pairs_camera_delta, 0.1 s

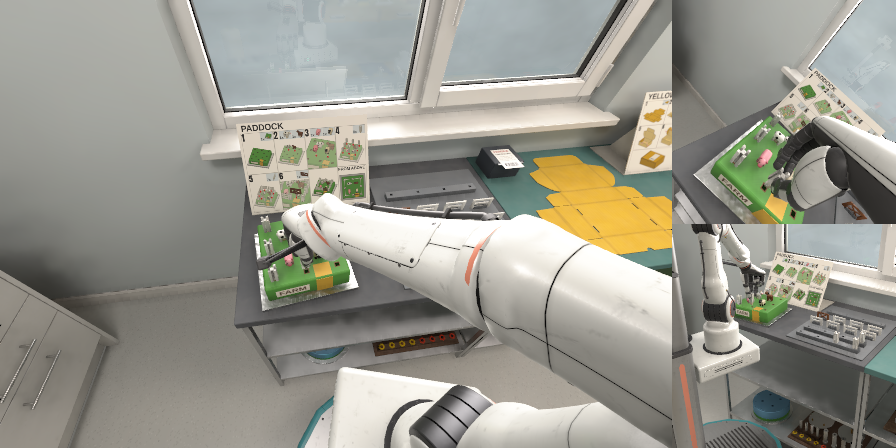R -81 77 709, 0 63 78, -40 -71 58, 15, tips 21 49 177, 34 85 178, 9 85 179, -14 61 79, -31 59 72. Base. Camera 744, 0 -65 -76

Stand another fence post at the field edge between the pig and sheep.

position x=+0 y=+3 z=+1 rotation rx=+0.0 ry=+1.4 rz=+0.8 grip=-14 thumb thumb_x=-1 thumb_y=+8 thumb_z=-2 index index_x=-1 index_y=-3 index_z=-1 middle middle_x=+0 middle_y=-5 middle_z=-2 ring ring_x=+0 ring_y=+0 ring_z=+0 little little_x=+1 little_y=+0 little_z=+0 | base forward=+0 left=+0 turn_left=+0.0
